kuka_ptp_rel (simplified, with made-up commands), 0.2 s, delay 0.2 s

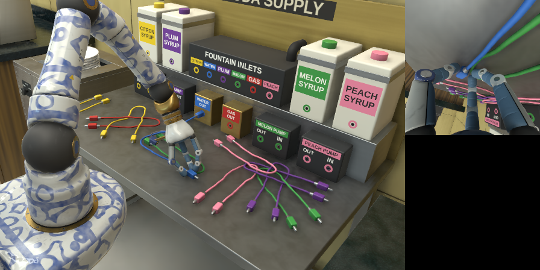R joints -43 39 -38 119 -15 35 27, 451 -48 17, 1 -52 -85, 100 -4 4, 18, tips 0 -35 146, 6 3 147, -7 3 148. Torso joints 475. Base. Camera -227 -667 648, 66 57 -49, 67 -74 4

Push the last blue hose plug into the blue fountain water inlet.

GRIP(0.1)
SET_thumb({thumb_x 0.0, thumb_y 3.5, thumb_z -0.8})
SET_index({index_x -3.3, index_y -2.5, index_z -3.3})
SET_middle({middle_x 3.5, middle_y -1.8, middle_z -3.5})
